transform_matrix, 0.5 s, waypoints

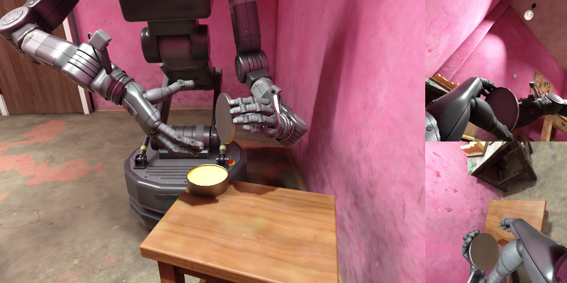R 545 145 606, -39 91 -16, 69 17 -70, 96, tips 15 -21 118, 21 115 118, 4 115 120, -13 116 116, -28 114 96. L 521 207 592, 37 -93 4, -73 -31 -61, 96, tips 15 14 122, 21 -101 125, 4 -103 125, -13 -97 122, -27 -96 106. Camera 1062 231 774, -91 -10 -40, -9 100 -5
right matrix: 0.610 0.691 -0.388 0.545 0.383 0.172 0.908 0.145 0.694 -0.702 -0.160 0.606; gripper: 0.096; thumb: 0.015 -0.021 0.118; index: 0.021 0.115 0.118; middle: 0.004 0.115 0.120; ring: -0.013 0.116 0.116; little: -0.028 0.114 0.096
left matrix: -0.582 -0.726 0.366 0.521 -0.192 -0.314 -0.930 0.207 0.790 -0.611 0.043 0.592; gripper: 0.096; thumb: 0.015 0.014 0.122; index: 0.021 -0.101 0.125; middle: 0.004 -0.103 0.125; ring: -0.013 -0.097 0.122; little: -0.027 -0.096 0.106

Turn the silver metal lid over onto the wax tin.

right matrix: 0.609 0.691 -0.389 0.543 0.382 0.174 0.908 0.149 0.695 -0.702 -0.157 0.605; thumb: 0.015 -0.022 0.117; index: 0.021 0.116 0.118; middle: 0.004 0.116 0.120; little: -0.029 0.114 0.095
left matrix: -0.586 -0.711 0.390 0.518 -0.116 -0.403 -0.908 0.206 0.802 -0.577 0.154 0.595; gripper: 0.086; thumb: 0.015 0.006 0.125; index: 0.021 -0.093 0.126; ring: -0.012 -0.097 0.122
